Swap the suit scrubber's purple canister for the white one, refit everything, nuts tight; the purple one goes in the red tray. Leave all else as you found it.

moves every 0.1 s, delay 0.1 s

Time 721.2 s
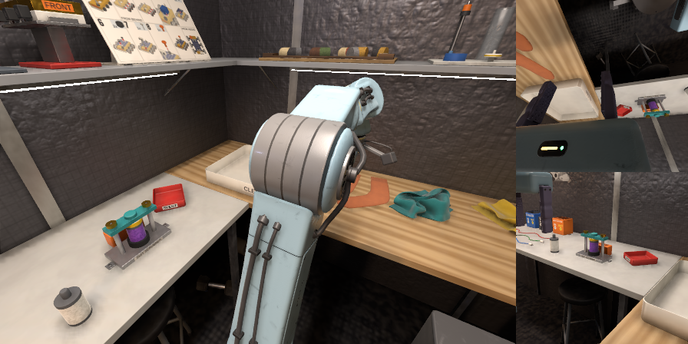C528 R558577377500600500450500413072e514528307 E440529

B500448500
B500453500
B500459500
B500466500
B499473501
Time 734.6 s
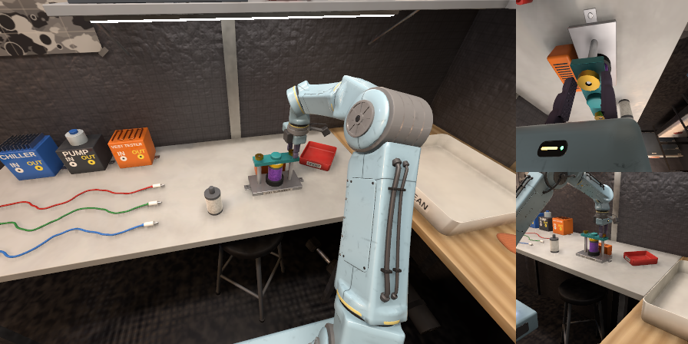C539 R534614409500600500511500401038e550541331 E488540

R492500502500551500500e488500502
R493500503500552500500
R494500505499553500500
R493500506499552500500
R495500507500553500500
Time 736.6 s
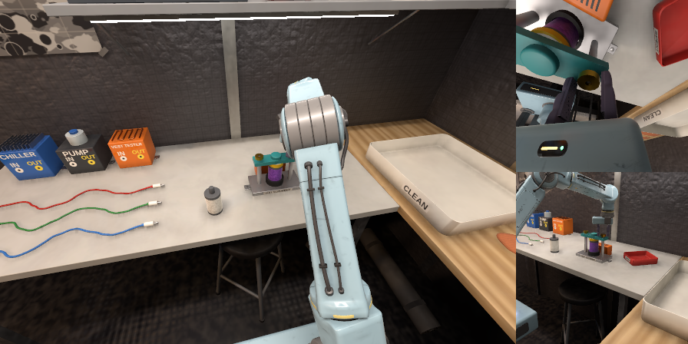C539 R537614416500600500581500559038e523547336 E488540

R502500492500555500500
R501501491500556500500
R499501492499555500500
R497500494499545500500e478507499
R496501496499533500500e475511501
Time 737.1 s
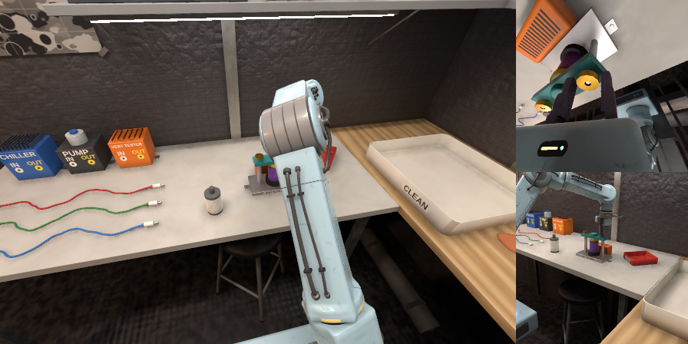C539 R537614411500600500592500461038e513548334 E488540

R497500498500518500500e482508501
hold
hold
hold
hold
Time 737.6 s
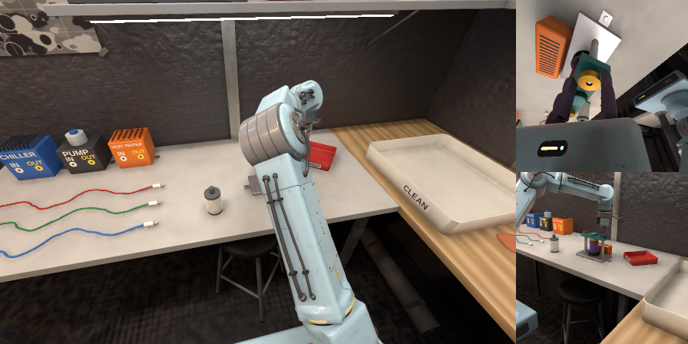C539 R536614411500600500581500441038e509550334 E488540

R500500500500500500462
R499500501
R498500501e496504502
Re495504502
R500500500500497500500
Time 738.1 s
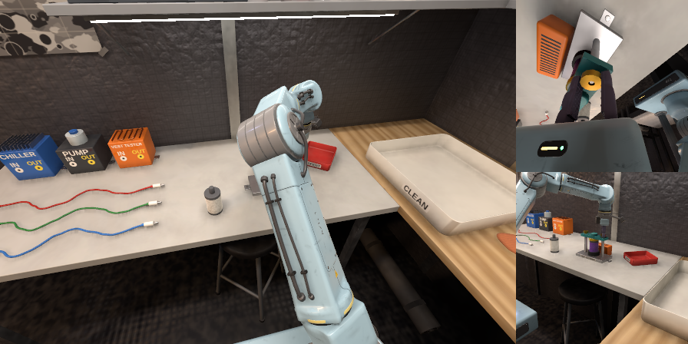C539 R536614411500600500581500441027e507551335 E488540

R501500501500486500500e502500501
R502500503500473500500
R502500505501458500500
R502500506501447500500
R500500507501443500500
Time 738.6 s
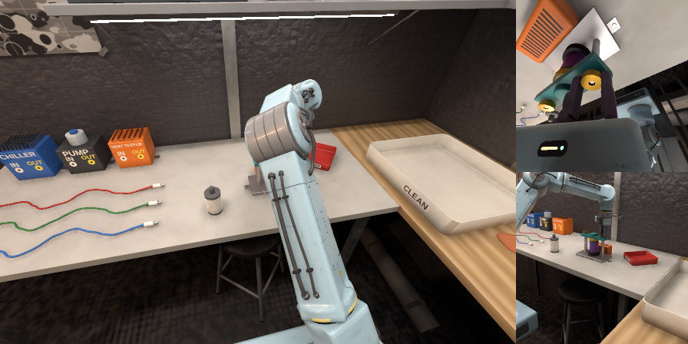C539 R536614413500600500600500498027e513550336 E488540

R499500507501442500500
R497500506501443500500
R496499506501443500500
R495499505501442500500
R494499503501442501500
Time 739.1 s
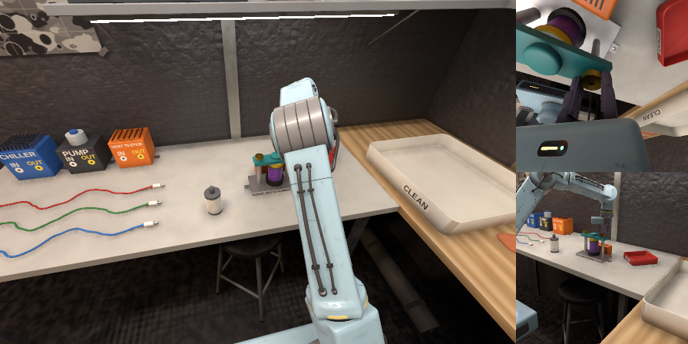C539 R535614416501600499546500589027e523548337 E488540

R493499502501443501500
R493499500501442500500
R493499499501442500500
R494499498501442501500
R495499496501443501500
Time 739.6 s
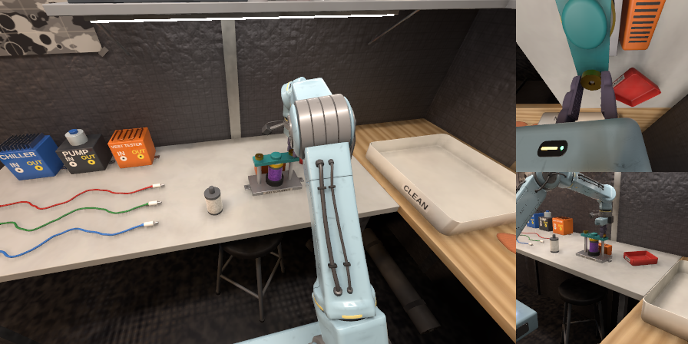C539 R531614416500600499441501581027e529546336 E488540

R496499496501445500500
R497499495501445500500
R498499494502445501500
R499499494501445501500
R500499494501444500500
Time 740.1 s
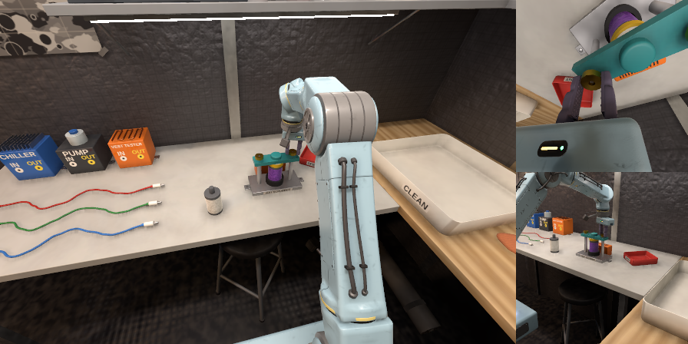C539 R530614413501600500401500488027e536543333 E488540

R502500494501446500500
R503500495501447500500
R504500496500448500500
R505500497500448500500
R505500498501447500500
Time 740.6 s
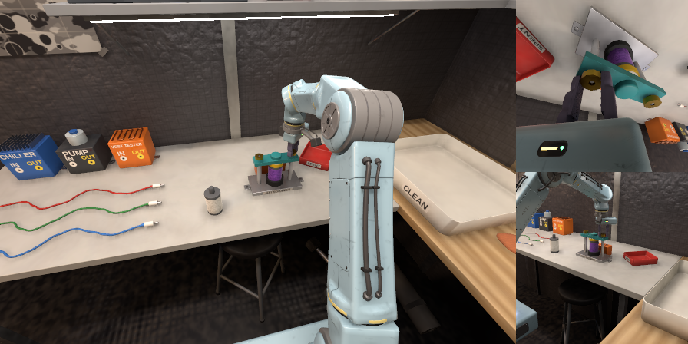C539 R532614410500600500458500409027e543542332 E488540

R506500499501447500500
R506500500501448500500
R506500501501449500500
R505500502501449500500
R505500503501449500500
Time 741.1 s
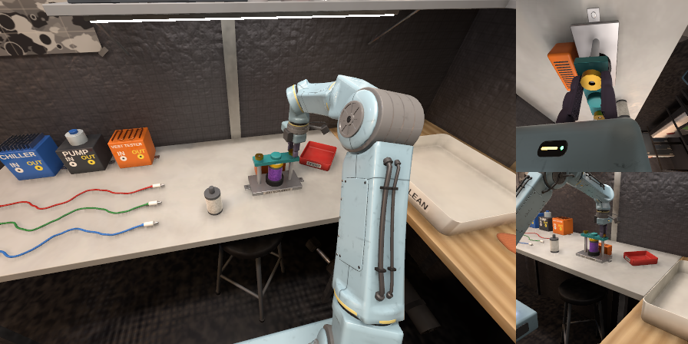C539 R535614410500600500552500415027e551543332 E488540

R504500504501449500500
R503500504500454500500e516507505
R502500504500464500500e515507505
R502500503500474500500e515507504
R501500502500487500500
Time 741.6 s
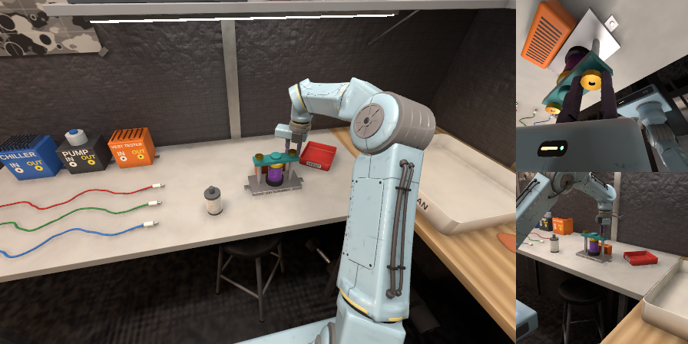C539 R537614412501600500597499474027e559546335 E488540

hold
hold
R502500500500500500511
R503500499500502500500
R502500497500514500500
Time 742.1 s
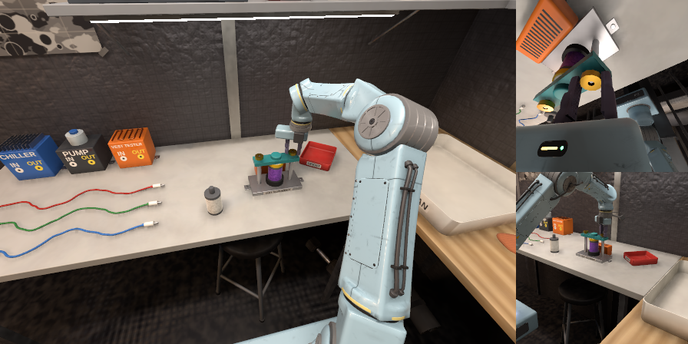C539 R537614412500600500597500476038e559547335 E488540

R500500496500527500500
R497500494500539500500
R496500494500547500500
R494499494500549500500e491494494
R493500495500549500500
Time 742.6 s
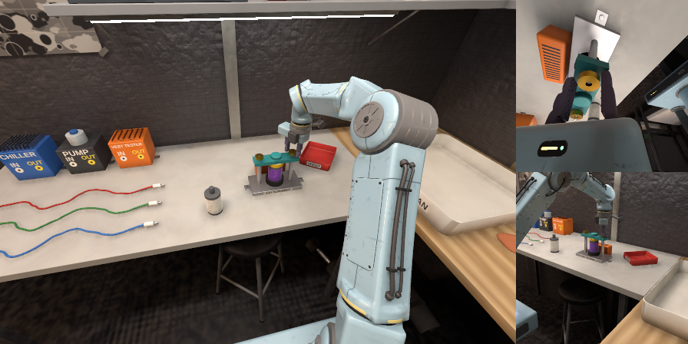C539 R536614409500600500556500417038e555543332 E488540

R493500497500550500500
R492500499500551500500
R492499500500550500500
R492500502500551500500
R492500504500553500500
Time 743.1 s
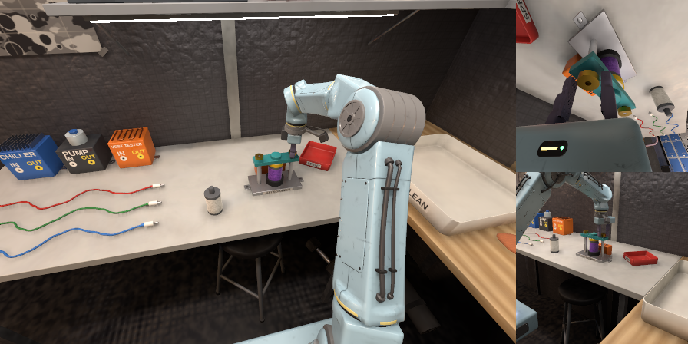C539 R531614409500600500463500407038e547541331 E488540

R493500505500553500500
R494500505500553500500
R496500507500552500500
R497500508500554500500
R499500508499555501500
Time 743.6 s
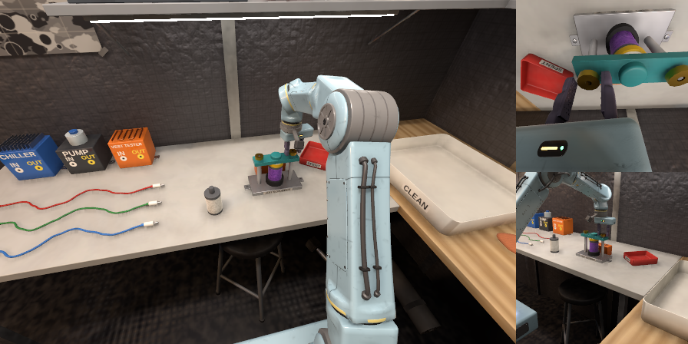C539 R529614412501600500401501483038e539543333 E488540

R500500509499555501500
R502500509500555500500
R504500507500554500500
R506500506499555500500
R508500506499557500500
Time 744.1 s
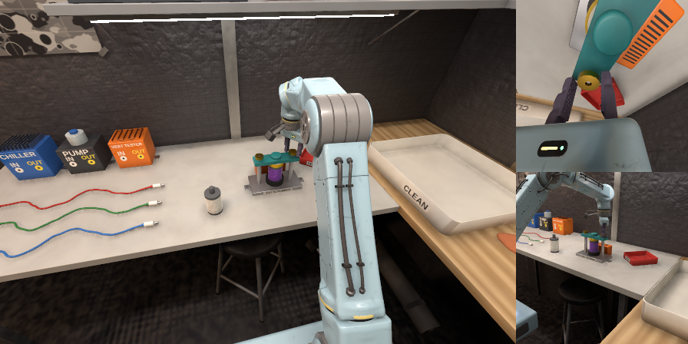C539 R530613417500600500437500578038e532546336 E488540

R508500504500557500500e494503503
R509500501500557500500
R509501500499557501500
R508501498499556501500
R508500496500555500500
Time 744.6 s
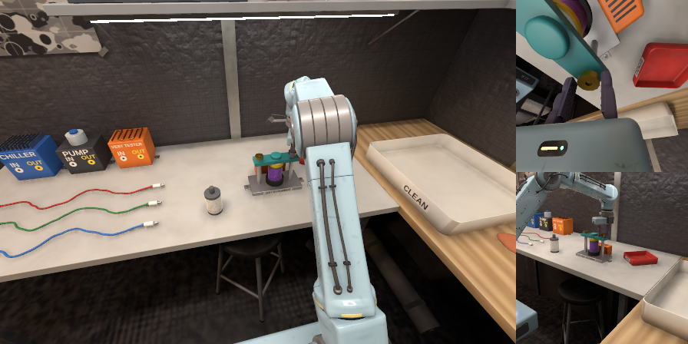C539 R535614417500600500540500592038e528547337 E488540

R507499495500555500500
R505500494499555500500
R504501492499555500500
R502500491500555500500
R501500491500555500500
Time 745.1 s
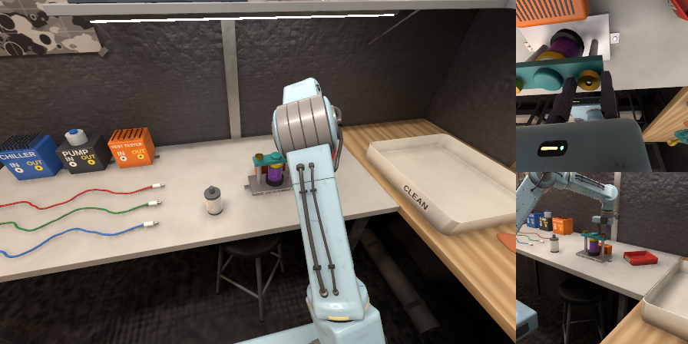C539 R537613413500600500599500511038e520547335 E488540

R499500492499554500500
R497501494499545500500
R497501496499535500500e476510501
R498500499500519500500e480510502
hold
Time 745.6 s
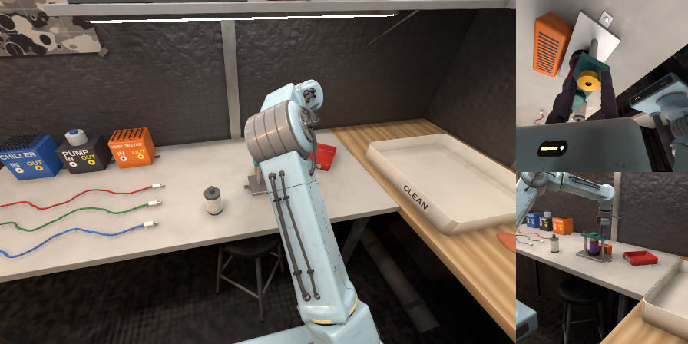C539 R536613411500600500581500441038e509550334 E488540

hold
hold
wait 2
R499500500500500500462
R498500501e495503501
Re495504502
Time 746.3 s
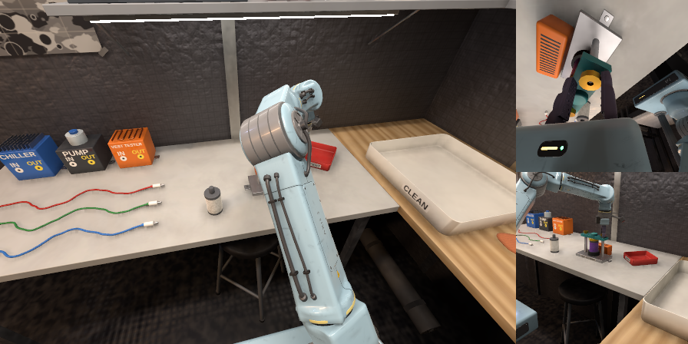C539 R536613411500600500581500441030e508551335 E488540

R499501501500498500500
R500501502500486500500e502501501
R501501503500472500500
R501501505500458500500
R501500506501448500500
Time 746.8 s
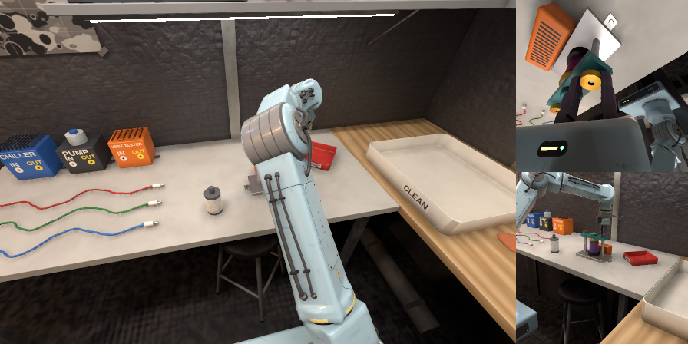C539 R536613412500600500597500477028e511550335 E488540

R499500507501443500500
R498500507501441500500
R496500506501442500500
R495500505501443500500
R494500504501442500500
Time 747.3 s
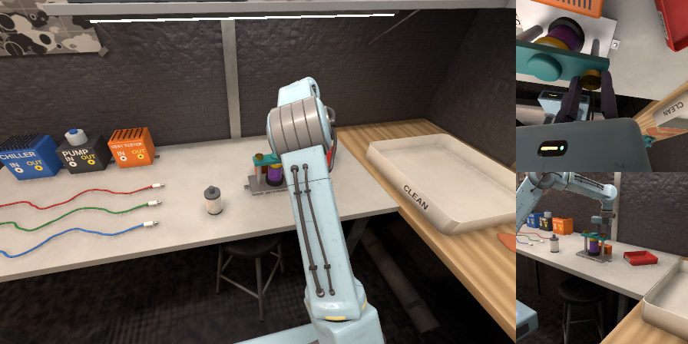C539 R535613416500600500565500576028e521548336 E488540

R493500502501442500500
R493500501501442500500
R493500499501442500500
R493500498501443500500
R494500497501443500500
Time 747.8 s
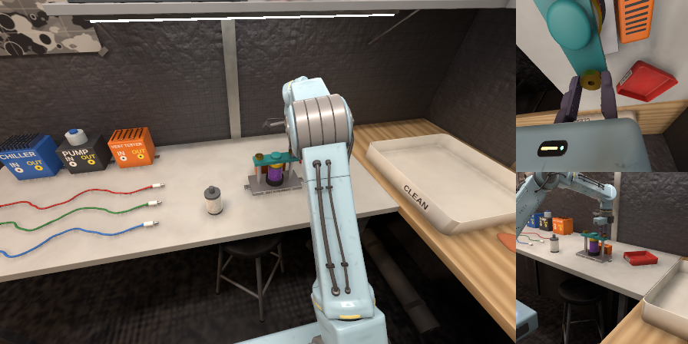C539 R532613416500600500461500592028e528546336 E488540

R495500495501443500500
R496500495501444500500
R497500494501445500500
R498500494501445500500
R500500493501445500500
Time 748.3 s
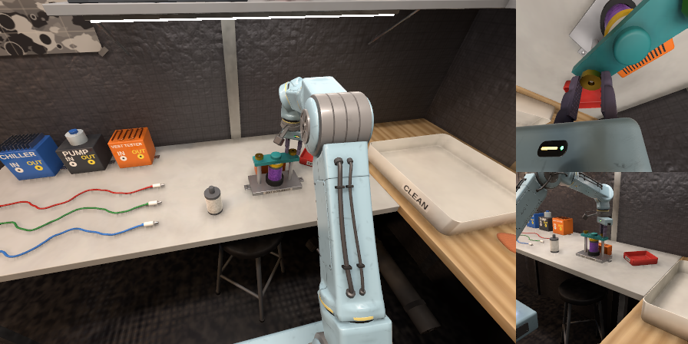C539 R530613414501600500401501511028e535543334 E488540

R501500494501444500500
R503500494500445500500
R504500495500447500500
R504500496500447500500
R505500497500447500500
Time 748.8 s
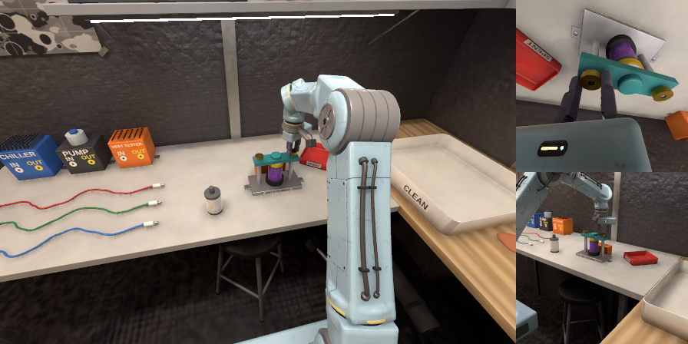C539 R531613410500600500440500420028e542541332 E488540

R506500498501447500500
R506500500501447500500
R506500501501448500500
R506500502501448500500
R505500503501449500500
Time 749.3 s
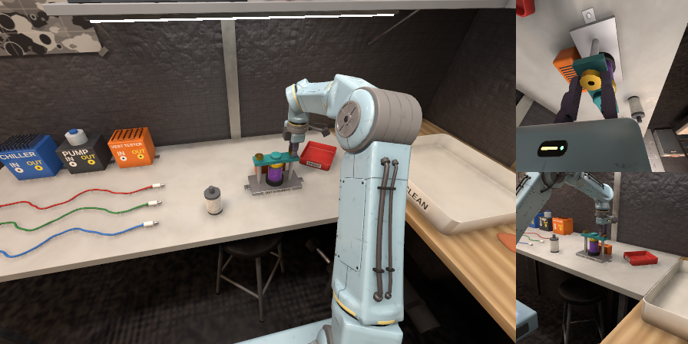C539 R534613410500600500536500407028e550542332 E488540

R504499504500450500500
R504499505500450500500
R503499505500456500500e515506505
R502499504500466500500e514506505
R501500503500475500500e515507505
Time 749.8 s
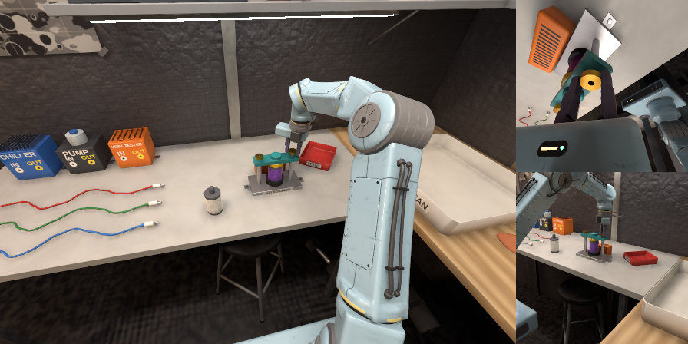C539 R536613412500600500594500465028e557545334 E488540

R500500502500485500500
hold
hold
hold
R500490500500503500500
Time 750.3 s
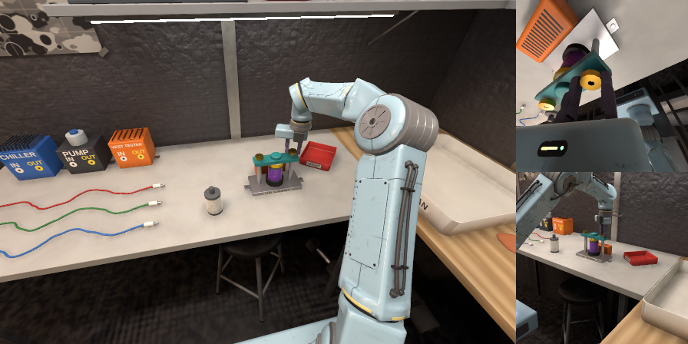C539 R537614412500600500597500477028e559547335 E488540

R501481500500509500500
R504482500500524500500
R508489501500538500500
R514499502500546500500e500499498
R519508503500550501500
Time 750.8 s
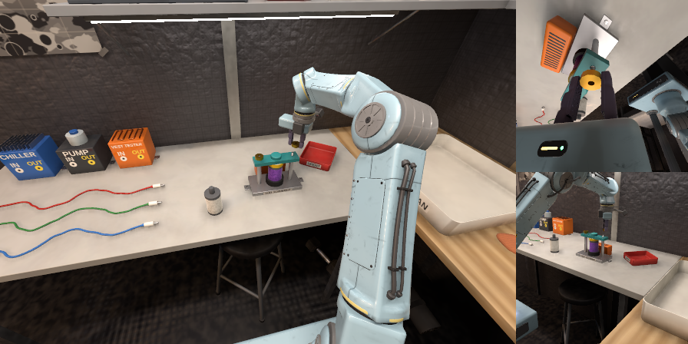C539 R540607413500600500572500431028e557545333 E488540

R521514504500551500500
R521516504500551500500
R521516503500551500500
R522517503500552500500
R520518503500551500500
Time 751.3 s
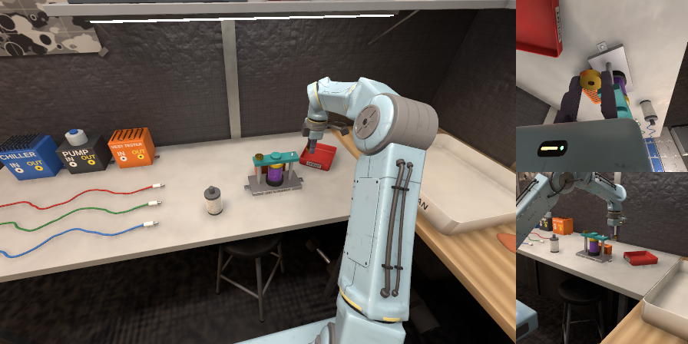C539 R552616415500600500483500402028e558546335 E488540

R519519503500552500500
R518521503500552500500
R516523503500551500500
R515526503500552500500
R513528502500552500500
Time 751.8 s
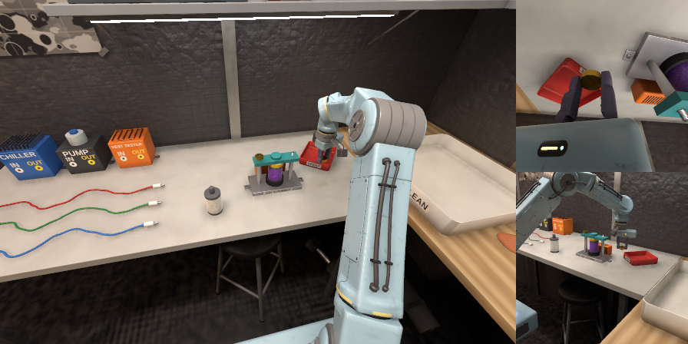C539 R562628416500600500408500461028e556549339 E488540

R509530502499549500500
R506531501499545500500
R503527501500534500500e498510509
R502521500500523500500
R501517500500511500500
